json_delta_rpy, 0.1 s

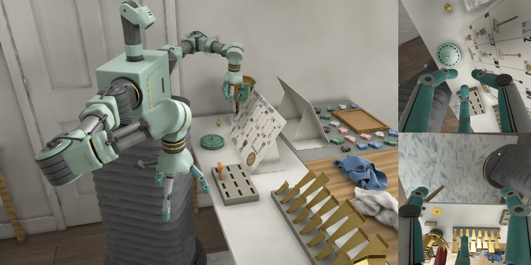R 336 -451 373, 0 0 -100, 0 100 0, 142, tips 0 -82 147, 71 41 147, -71 41 147. L 301 453 273, -6 3 -100, 79 61 -3, 31, tips 0 24 146, 21 -12 147, -20 -12 146. Base. Camera 612 -1128 969, -26 83 -49, 96 28 -3

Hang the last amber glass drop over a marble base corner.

{"left": {"position": {"x": 6.7, "y": -21.6, "z": -8.4}, "rotation": {"roll": -0.2, "pitch": -0.3, "yaw": -0.3}}}
